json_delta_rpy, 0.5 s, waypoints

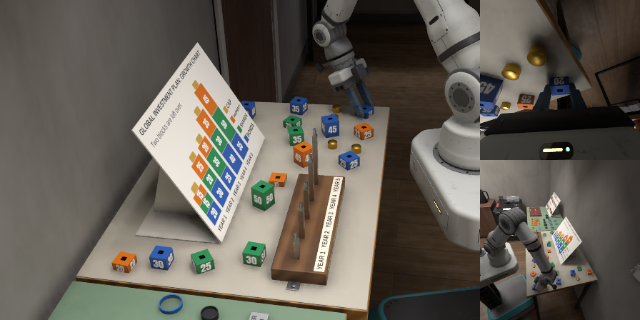R 218 -336 21, -34 36 -87, -73 -69 0, 35. Base. Camera 594 1162 861, -2 -84 -54, -99 8 -8

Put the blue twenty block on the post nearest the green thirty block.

{"arm": {"position": {"x": 13.6, "y": 29.3, "z": 75.2}, "rotation": {"roll": -0.1, "pitch": -0.1, "yaw": 1.3}, "grip": 0.00}, "base": {"forward": 0.2, "left": 0.0, "turn_left": 0.0}}
